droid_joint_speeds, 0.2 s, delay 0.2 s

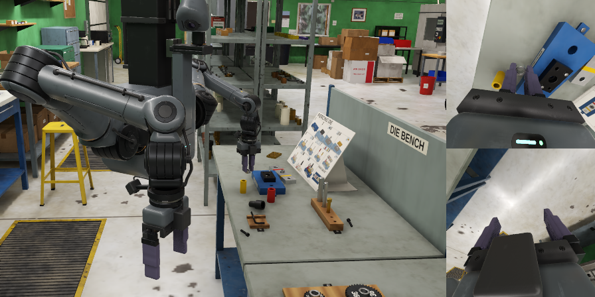R joints 2 127 -6 115 -70 32 118, 353 -497 262, 0 0 -100, 0 -100 0, 94. L joints 63 131 -89 130 -64 1 47, 119 557 81, 0 0 -100, 68 73 0, 20. Torso joints 409. Base. Camera 764 -1159 730, -39 87 -29, 91 42 3

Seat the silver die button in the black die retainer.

[0.00, 0.00, 0.00, 0.00, 0.00, 0.00, 0.00, 0.00, -0.14, -0.39, 0.28, -0.48, -0.14, 0.14, -0.48, 1.00, 0.000, 0.000, 0.000, 0.00]
